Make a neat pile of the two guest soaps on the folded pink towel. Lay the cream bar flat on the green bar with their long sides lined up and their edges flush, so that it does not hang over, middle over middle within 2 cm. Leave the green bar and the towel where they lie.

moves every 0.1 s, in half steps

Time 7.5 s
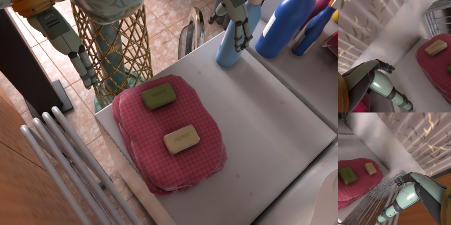C565 R464611323500600500563500423081t513490603i518589604m503590605e408602351 L543626359500600500436500577081t513510603i518411604m503411605e535576434

R501500504t500501500i500499500m500499500 L501500504
R514506500500502500500t500505501i500495501m500495500
R537514494500504500500t500504501i500494501
R560526486500506500500t500507501i500493501m500495500
R580534480500506500500i500496500m500495500
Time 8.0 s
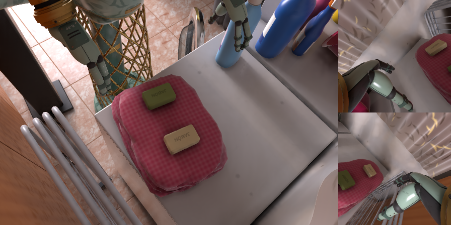C565 R474615320500600501561501421075t513495605i518582606m503584605e412600350 L543626359500600500436500577081t513510603i518411604m503411605e535576434

R589540477498508500500t500505501i500498500m500499500
R589544477498510498500t500514501i500492501m500495500
R588548479500508498500t500504500i500497500m500498500
R586552479500508498500t500511501i500492501m500495500e576502479
R585556478498510498500t500493499i500504499m500501500
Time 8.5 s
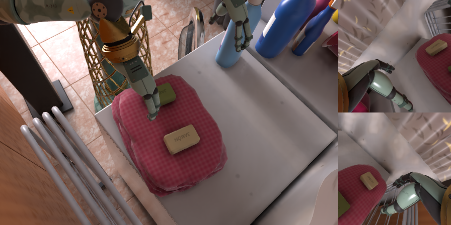C565 R498628313499600501554501416058t513506606i518575606m503579605e430596345 L544626359500600500436500577081t513510603i518411604m503411605e534576434

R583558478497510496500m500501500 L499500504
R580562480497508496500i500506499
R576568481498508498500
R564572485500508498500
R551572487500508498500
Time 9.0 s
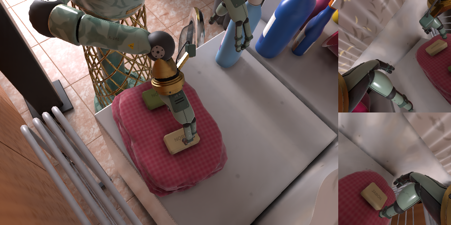C565 R518646308499600501547501412070t513498605i518580605m503581605e451601343 L544626359500600500436500577081t513510603i518411604m503411605e534576434

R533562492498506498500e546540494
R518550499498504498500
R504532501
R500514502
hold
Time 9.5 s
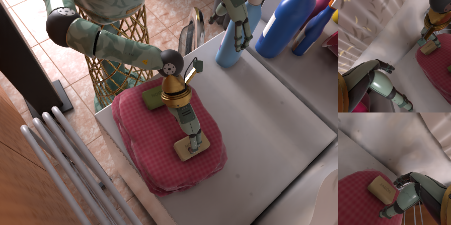C565 R522656306500600500545500411070t513498605i518580605m503581605e457607342 L543626359500600500436500577081t513510603i518411604m503411605e534576434

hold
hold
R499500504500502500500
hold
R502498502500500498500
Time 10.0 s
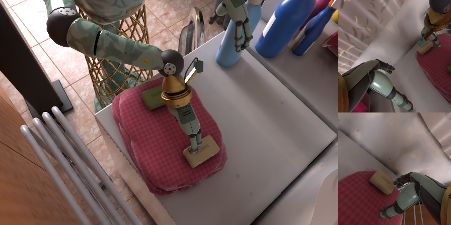C565 R522656306500600500544500410070t513498605i518580605m503581605e457607342 L544626359500600500436500577081t513510603i518411604m503411605e534576434

R517496491497496494500
R534496482496492490500
R546500474496488488500
R546506474496488488500
R532516484496492488500
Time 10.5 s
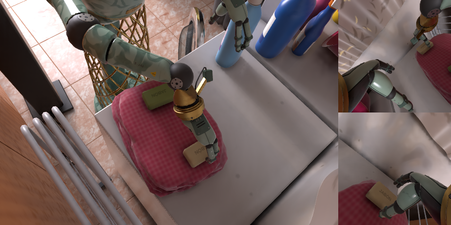C565 R532656300508600499551495414070t513498605i518580605m503581605e465611344 L544626359500600500436500577081t513510603i518411604m503411605e534576434

R515526493496494490500
R502536500
R497540505
R497536507
R497526507
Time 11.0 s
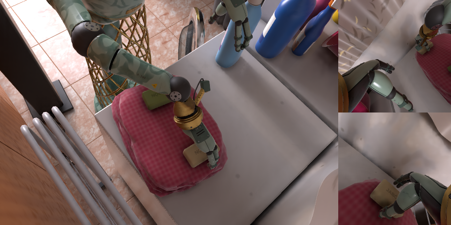C565 R534666299512599498553492416070t513498605i518580605m503581605e466616344 L543626359500600500436500577081t513510603i518411604m503411605e534576434

R497514507
hold
hold
hold
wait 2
R493498509
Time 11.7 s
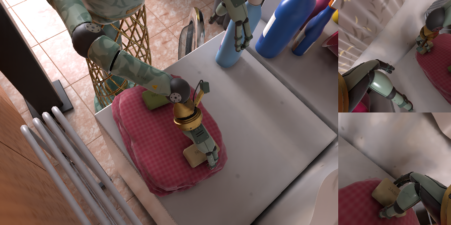C565 R534667299512599498553492416070t513498605i518580605m503581605e466617343 L543626359500600500436500577081t513510603i518411604m503411605e534576434

hold
hold
hold
Rt500505500i500494500m500495500
hold
Rm500495500
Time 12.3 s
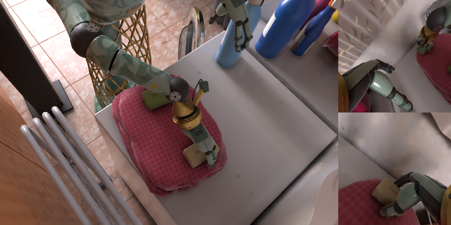C565 R534667299512599498553492415063t513501605i518576605m504578605e465617343 L544626359500600500436500577081t513510603i518411604m503411605e534576434

Rt500504500i500494500m500495500
Rt500504500i500494500m500495500
Rt500504500m500495500
Rt500504500i500499500m500495500
Rt500504500i500501500m500495500
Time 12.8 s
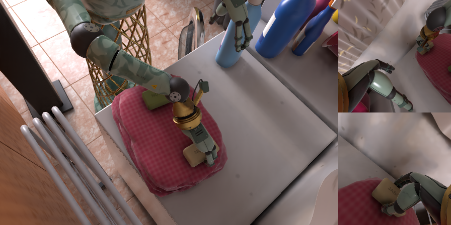C565 R534667299512599498553492416051t513507605i518570605m504570605e465617343 L544626359500600500436500577081t513510603i518411604m503411605e534576434

Rt500504500m500495500
Rt500504500m500501500
Rt500502500i500498500m500499500
Rt500508499i500493500m500497499
Rt501514499i500489500m500493499
Rt501516498i500489499
R495490509t501517498i500489499m500492499
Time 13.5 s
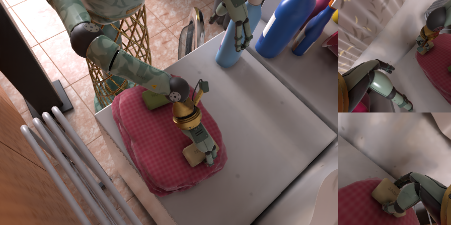C565 R534667299512599498553492416046t513510605i518568606m504568605e465617343 L544626359500600500436500577081t513510603i518411604m503411605e534576434

R492472512
R485456521e483480497
R476448537498502500500e468472493
R464448553500504500500
R452454567500506500500
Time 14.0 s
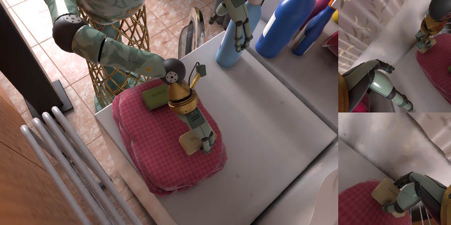C565 R531658304512599497552491415045t513510605i518568605m503568605e457609342 L544626359500600500436500577081t513510603i518411604m503411605e534575434

R446464576500506500500
R443474581500506502500
R443484581502506502500e456480503
R443494581502506502500e462488502
R448502578502506502500e470490503
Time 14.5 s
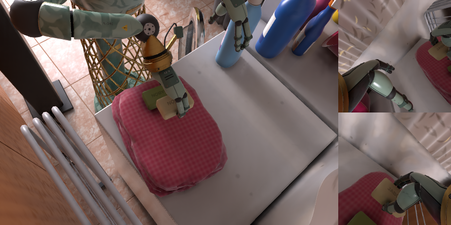C565 R514650326513599495547490412045t513510605i518567605m503568605e442600342 L543626359500600500436500577081t513510603i518411604m503411605e534576434

R455510568
R464518553500504502500
R476524537
R488522522502502502500
R494512511502502502500
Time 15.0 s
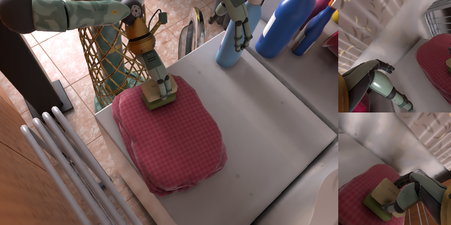C565 R506655338512599496544491411045t513510605i518567605m503568605e439599342 L543626359500600500436500577081t513510603i518411604m503411605e534576434

hold
hold
hold
R501498504
hold
R504506501502500502500
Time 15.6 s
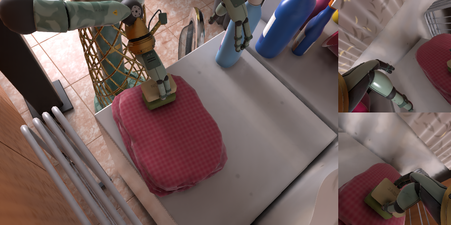C565 R506655338512599496544491410045t513510605i518567605m503568605e439599342 L543626359500600500436500577081t513510603i518411604m503411605e534576434

R506514499503500504500
R504516501
R500514502
R499508504
R499502504
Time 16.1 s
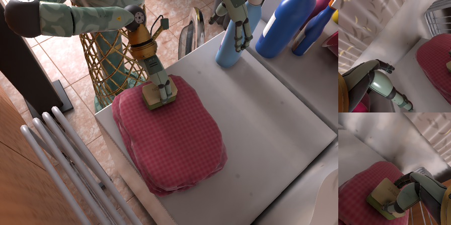C565 R506659338510599497544493410045t513510605i518567605m503568605e441600342 L543626359500600500436500577081t513510603i518411604m503411605e534576434

hold
hold
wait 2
R502500502
hold
R502500502
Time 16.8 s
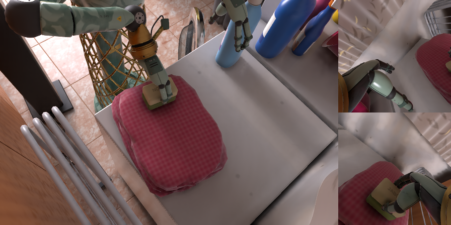C565 R507659338510599497544493410045t513510605i518567605m503568605e441601342 L543626359500600500436500577081t513510603i518411604m503411605e534576434

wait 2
Rt500515498i499492499m500494499
Rt500506500i500496500m500497500
Rt500499500i500501500m500501500
Rt500498500i500502500m500502500
Rt500497500i500503500m500503500
Rt500496500i500504500m500504500
Rt500490500i500510500m500510500
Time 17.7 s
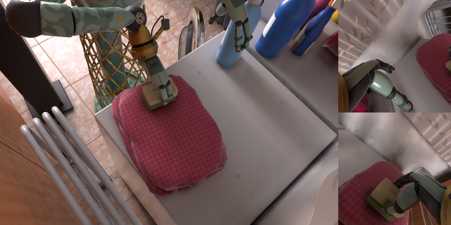C565 R507659337510599497544493410052t513506605i518571606m503571606e441601342 L543626359500600500436500577081t513510603i518411604m503411605e534576434

Ri500510500m500510500
Rt500494500
hold
hold
R499484504
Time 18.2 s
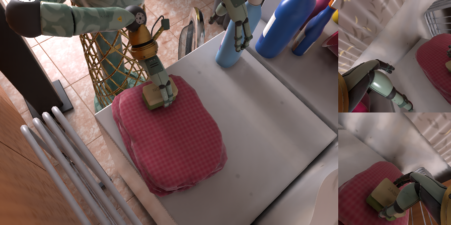C565 R507659337510599497544493410070t513498605i518580606m503580606e441601342 L543626359500600500436500577081t513510603i518411604m503411605e534576434

R497462505
R490438504
R485420505e472478513
R471416507e462482513
R459420507
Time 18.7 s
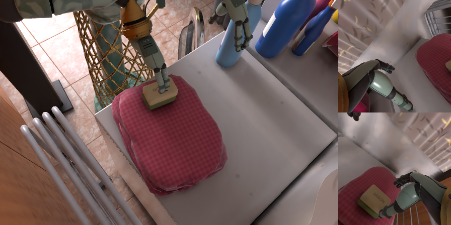C565 R502640338511599497544493410070t513498605i518580606m503581606e434595345 L543626359500600500436500577081t513510603i518411604m503411605e534576434

R455436508
R459456507
R472478505500500502500
hold
R501500504
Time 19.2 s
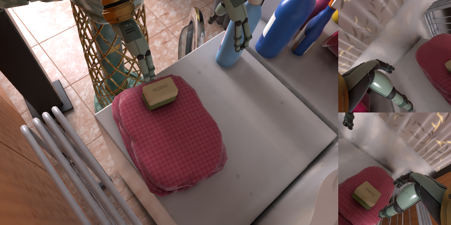C565 R494632339510599497544493410070t513498605i518580606m503581606e425594348 L543626359500600500436500577081t513510603i518411604m503411605e534576434

hold
hold
hold
hold
hold
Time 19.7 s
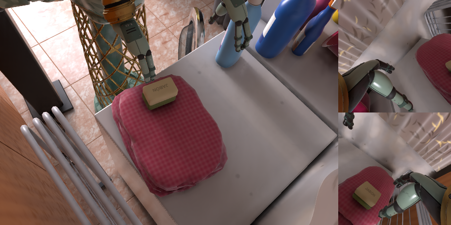C565 R494632339510599497544493410070t513498605i518580606m503581606e425593348 L543626359500600500436500577081t513510603i518411604m503411605e534576434

hold
hold
hold
hold
hold
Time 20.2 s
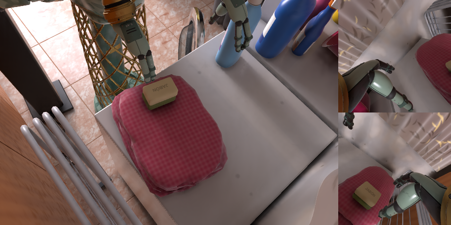C565 R495632339510599497544493410070t513498605i518580606m503581606e425593348 L543626359500600500436500577081t513510603i518411604m503411605e534576434

hold
hold
hold
hold
hold
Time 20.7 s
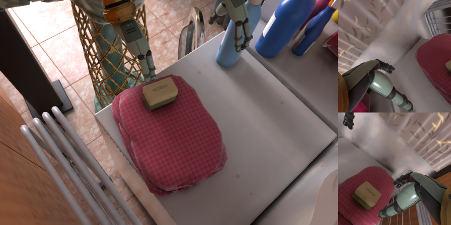C565 R495632339510599497544493410070t513498605i518580606m503581606e425593348 L543626359500600500436500577081t513510603i518411604m503411605e534576434

done
